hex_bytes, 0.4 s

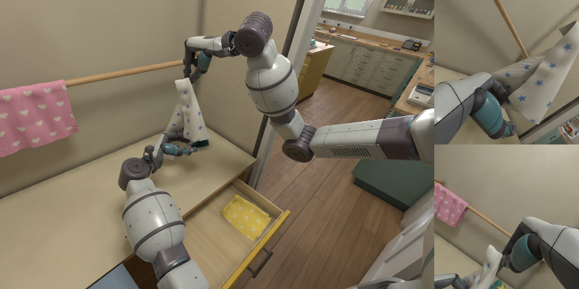R -59 266 700, -30 92 23, -73 -38 57, 0, tips 21 44 154, 25 63 155, 9 56 78. L -48 526 663, 89 17 43, 43 1 -90, 53, tips 21 -22 154, 30 -96 154, 6 -95 154. Base. Camera 1526, 7 61 79, 99 -12 0

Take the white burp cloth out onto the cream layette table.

800800800800800800FFF80080080080080080080080080086182E78C6AE80783CA258037F27FE7FF8038017FA80B800800800800
